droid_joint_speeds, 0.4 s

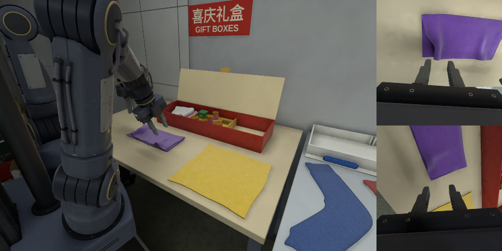R joints -41 10 -1 121 -37 52 -28, 363 -68 110, 35 -2 -94, 94 -2 35, 38. L joints -83 22 -76 111 7 65 15, 365 134 127, 2 -10 -99, 18 -98 11, 32. Torso joints 364. Base. Camera -6 -614 433, 62 65 -44, 72 -70 -3

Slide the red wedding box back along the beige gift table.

[0.12, -0.13, -0.02, -0.11, 0.28, 0.06, -0.24, 0.65, -0.05, -0.05, -0.04, -0.12, -0.05, 0.14, 0.03, 0.71, 0.000, 0.000, 0.000, 0.000]
